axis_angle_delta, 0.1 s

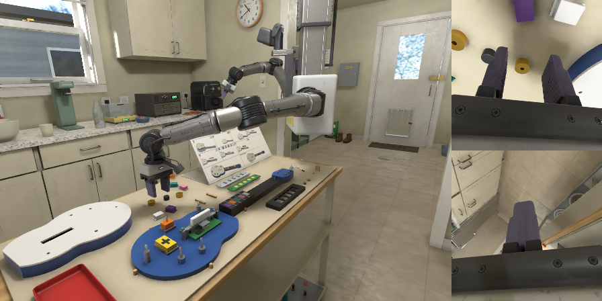R 481 -366 332, 53 0 -85, -85 0 -53, 0. L 616 566 80, 0 0 -100, 57 82 0, 44. Base. Camera 302 1325 436, 10 -96 -27, -100 -9 -3

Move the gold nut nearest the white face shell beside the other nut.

right position: 0.0 0.0 0.0; rotation: 0.61 0.76 0.20 0.1
left position: 0.0 0.0 0.0; rotation: 0.34 0.87 0.36 0.1
base: 2.9 -2.0 0.1
